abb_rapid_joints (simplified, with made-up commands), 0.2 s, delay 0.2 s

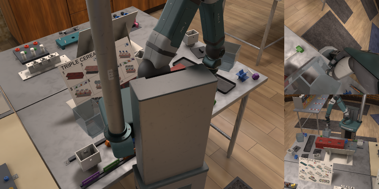R joints 71 25 138 26 94, 201 -276 977, 53 26 -80, -81 -11 -58, 0, tips 16 38 123, 21 53 125, 5 52 124. Torso joints 763. Base. Camera -627 260 1811, 72 -22 -66, -32 -95 -4
MoveAbsJ [71.1,24.7,137.8,25.9,94.5], v10, fine, tool0;
g_MoveTo 0.0;
Set_thumb [15.7,37.6,123.2];
Set_index [20.9,52.9,125.3];
Set_middle [5.0,51.9,124.2];
Set_torso [763.0];
Set_base [0.0,0.0,0.0];

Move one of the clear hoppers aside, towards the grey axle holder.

MoveAbsJ [67.0,12.7,139.8,37.2,84.1], v300, fine, tool0;
Set_thumb [17.4,53.8,116.2];
Set_index [19.6,38.4,119.3];
Set_middle [5.0,45.6,121.6];
Set_base [0.1,0.0,0.0];
